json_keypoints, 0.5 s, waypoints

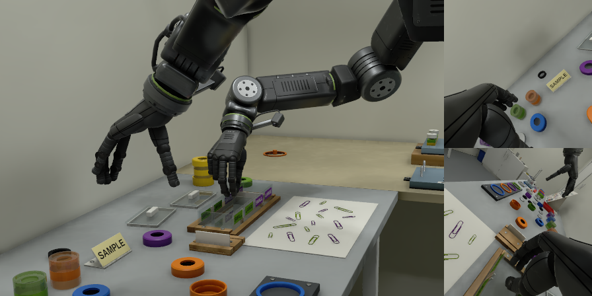R 448 -55 70, -1 5 -100, 0 100 5, 16, tips 12 25 104, 20 54 105, 5 54 106, -8 34 55, -18 33 50. L 440 301 182, 0 0 -100, -100 0 0, 81, tips 13 10 103, 18 -89 104, 3 -90 105, -11 -90 102, -24 -88 86. Camera 16 1004 385, 39 -90 -20, -92 -39 -3
{"right": {"points": [449.3, -61.2, 189.9, 447.6, -73.0, 69.1, 447.6, -36.8, 71.0], "thumb": [12.1, 25.1, 104.1], "index": [19.8, 53.6, 104.8], "middle": [5.5, 54.3, 105.6], "ring": [-8.0, 33.7, 55.2], "little": [-18.0, 32.9, 50.0]}, "left": {"points": [440.1, 300.8, 302.3, 389.5, 300.7, 182.4, 490.1, 300.7, 182.2], "thumb": [12.7, 10.4, 103.3], "index": [17.7, -89.1, 104.2], "middle": [3.4, -89.5, 105.2], "ring": [-10.5, -90.1, 102.1], "little": [-23.6, -87.9, 85.7]}}

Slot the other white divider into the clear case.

{"right": {"points": [429.6, 82.3, 179.9, 429.4, 69.8, 59.2, 429.8, 105.6, 60.8], "thumb": [12.1, 24.9, 104.1], "index": [19.7, 52.8, 104.9], "middle": [5.5, 54.2, 105.6], "ring": [-8.0, 33.7, 55.4], "little": [-17.9, 32.9, 50.1]}, "left": {"points": [439.8, 300.9, 302.2, 389.4, 300.9, 182.2, 490.0, 301.0, 182.2]}}
